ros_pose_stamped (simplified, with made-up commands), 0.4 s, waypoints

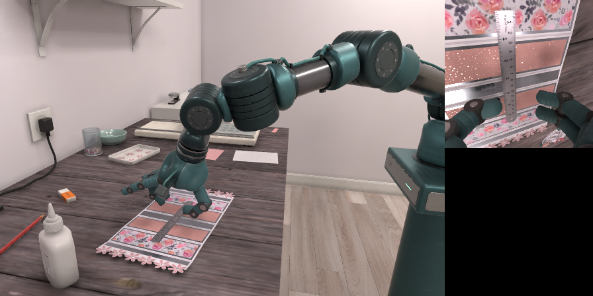R 714 422 29, 32 -19 -93, 94 -7 34, 39, tips 0 -29 129, 35 103 129, 12 28 131, -12 28 131, -35 95 136. Camera 491 994 370, 19 -93 -32, -98 -21 2
pose: {position: {x: 0.7142, y: 0.4220, z: 0.0286}, orientation: {x: 0.730, y: 0.656, z: 0.056, w: 0.183}}
gripper: {position: 0.0386}
thumb: {thumb_x: 0.0000, thumb_y: -0.0291, thumb_z: 0.1288}
index: {index_x: 0.0345, index_y: 0.1027, index_z: 0.1289}
middle: {middle_x: 0.0115, middle_y: 0.0276, middle_z: 0.1305}
ring: {ring_x: -0.0115, ring_y: 0.0278, ring_z: 0.1306}
little: {little_x: -0.0345, little_y: 0.0951, little_z: 0.1355}

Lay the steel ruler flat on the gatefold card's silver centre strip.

pose: {position: {x: 0.6931, y: 0.4071, z: 0.0929}, orientation: {x: 0.733, y: 0.659, z: 0.130, w: 0.112}}
gripper: {position: 0.0638}
thumb: {thumb_x: 0.0000, thumb_y: -0.0415, thumb_z: 0.1396}
index: {index_x: 0.0345, index_y: 0.1022, index_z: 0.1295}
middle: {middle_x: 0.0115, middle_y: 0.0412, middle_z: 0.1430}
ring: {ring_x: -0.0115, ring_y: 0.0407, ring_z: 0.1418}
little: {little_x: -0.0345, little_y: 0.0992, little_z: 0.1319}
